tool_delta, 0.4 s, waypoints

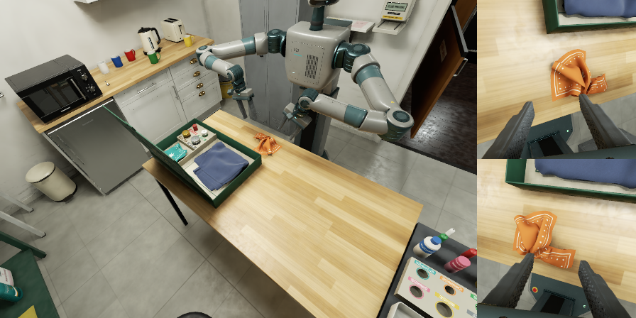R -20 801 1053, 22 95 -21, -71 30 63, 70. L 165 801 892, -28 93 25, -69 -38 61, 70. Base. Camera 978, -8 74 67, 99 11 0

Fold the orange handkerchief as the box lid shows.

R503505500500500500500 L503504502500500500500
